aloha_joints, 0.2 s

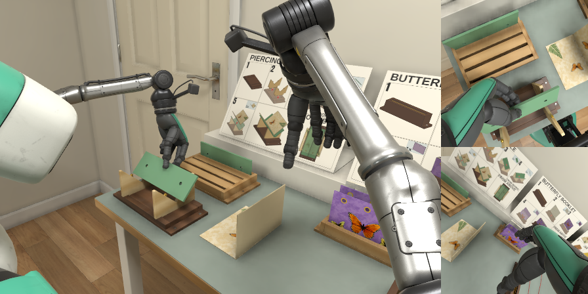R joints 136 55 -74 102 -94 98 -134, 550 -216 1072, 0 0 -100, 100 0 0, 96, tips 15 -12 123, 21 106 124, 4 106 125, -13 107 122, -28 104 102. L joints 129 37 -103 66 121 -94 38, 590 172 902, -68 -29 -67, -71 5 70, 1, tips 15 -39 125, 24 -56 125, 7 -56 125, -10 -42 56, -22 -42 51. Torso joints 96. Base. Camera 90 -417 1278, 71 59 -39, 64 -77 1
[2.249, 0.650, -1.792, 1.153, 2.112, -1.641, 0.664, 0.01, 0.015, -0.039, 0.125, 0.024, -0.056, 0.125, 0.007, -0.056, 0.125, -0.010, -0.042, 0.056, -0.022, -0.042, 0.051, 2.379, 0.958, -1.298, 1.777, -1.648, 1.712, -2.343, 1.00, 0.015, -0.012, 0.123, 0.021, 0.106, 0.124, 0.004, 0.106, 0.125, -0.013, 0.107, 0.122, -0.028, 0.104, 0.102, 0.096, 0.000, 0.000, 0.000]

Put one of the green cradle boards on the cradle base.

[2.243, 0.646, -1.792, 1.144, 2.110, -1.638, 0.659, 0.00, 0.016, -0.053, 0.120, 0.023, -0.050, 0.123, 0.006, -0.050, 0.122, -0.010, -0.043, 0.056, -0.021, -0.041, 0.051, 2.379, 0.958, -1.298, 1.777, -1.648, 1.712, -2.343, 1.00, 0.015, -0.012, 0.123, 0.021, 0.106, 0.124, 0.004, 0.106, 0.125, -0.013, 0.107, 0.122, -0.028, 0.104, 0.102, 0.096, 0.000, 0.000, 0.000]
